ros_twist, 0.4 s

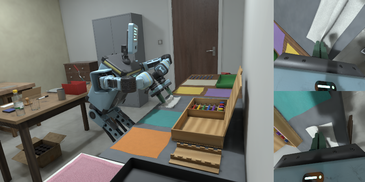R 494 -93 39, 53 1 -85, -83 23 -51, 2. L 495 110 40, 54 0 -84, -82 -24 -53, 2. Base. Camera 965 -1391 495, -46 85 -25, 89 45 -9

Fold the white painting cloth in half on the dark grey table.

right_twist: {linear: {x: -0.020, y: -0.001, z: -0.035}, angular: {x: 0.00, y: -0.02, z: 0.00}}
right_gripper: {position: 0.003}
left_twist: {linear: {x: -0.018, y: 0.000, z: -0.035}, angular: {x: -0.01, y: -0.02, z: 0.00}}
left_gripper: {position: 0.003}
cmd_vel: {linear: {x: 0.000, y: 0.000}, angular: {z: 0.000}}
